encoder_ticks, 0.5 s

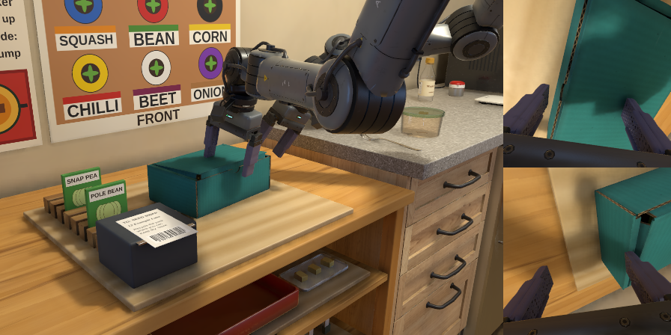R joints 33 29 -51 78 -41 -34 96, 578 -115 89, 43 32 -85, 0 94 35, 94. L joints 20 -5 -28 75 8 -83 -65, 555 46 100, 23 0 -97, 97 10 23, 94. Torso joints 777. Base. Camera -111 760 406, 61 -73 -31, -76 -65 1
2426,2373,1467,2940,1582,1659,3146,94,2272,1994,1735,2902,2142,1107,1311,94,777,0,0,2048

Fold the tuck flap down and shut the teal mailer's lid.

2427,2376,1471,2951,1570,1649,3155,94,2253,2010,1733,2940,2134,1098,1304,54,777,0,0,2048
